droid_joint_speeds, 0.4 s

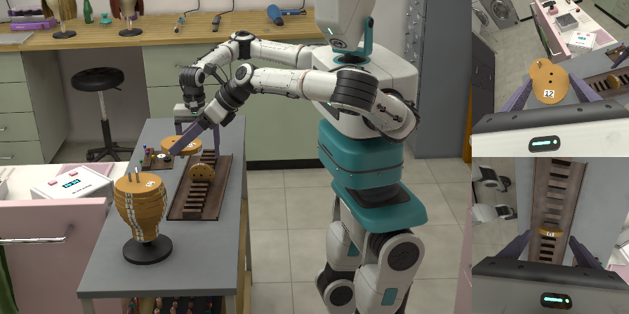R joints 97 49 -97 99 95 -87 -22, 475 -244 119, 0 1 -100, 95 -32 -1, 101. L joints 133 38 -117 111 -96 47 52, 565 80 322, 66 -32 -68, -46 -89 -3, 96. Torso joints 402. Base. Camera 725 1531 994, -18 -88 -45, -97 23 -6

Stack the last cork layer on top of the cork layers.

[0.00, 0.01, -0.01, 0.02, -0.02, 0.00, 0.03, 0.21, -0.12, -0.26, -0.08, -0.32, 0.01, 0.02, 0.20, 0.35, -0.002, 0.000, 0.000, 0.000]
